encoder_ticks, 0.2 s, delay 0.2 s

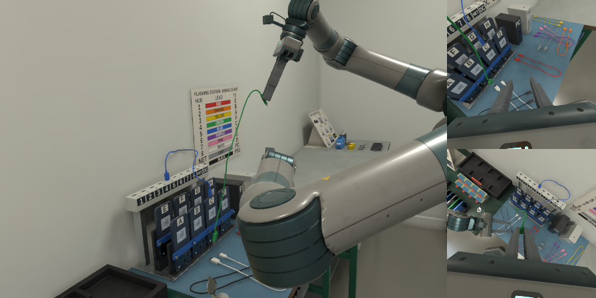R joints 113 22 -75 102 -84 92 -126, 590 4 509, 36 21 -91, 49 -87 0, 12. L joints 71 52 -84 126 -124 49 -153, 581 100 178, 42 -56 -71, -80 -60 0, 46. Torso joints 702. Base. Camera 222 917 566, 49 -85 -21, -87 -49 -5
3331,2293,1192,3206,1090,3100,614,12,2852,2640,1096,3485,637,2603,312,46,702,0,0,2048

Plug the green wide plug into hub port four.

3337,2291,1194,3200,1094,3104,611,0,2848,2639,1094,3480,645,2584,292,46,702,0,0,2048
